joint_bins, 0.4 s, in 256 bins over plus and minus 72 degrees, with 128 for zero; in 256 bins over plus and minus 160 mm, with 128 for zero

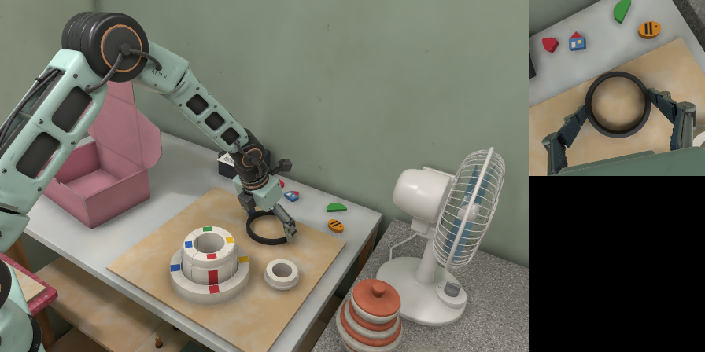R joints -19 45 -12 96 24 19 -20, 649 112 25, 36 7 -93, 17 -98 0, 123. Torso joints 399. Camera 98 -525 711, 53 65 -54, 79 -61 5

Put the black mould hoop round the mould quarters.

122 112 121 135 123 137 133 178 128
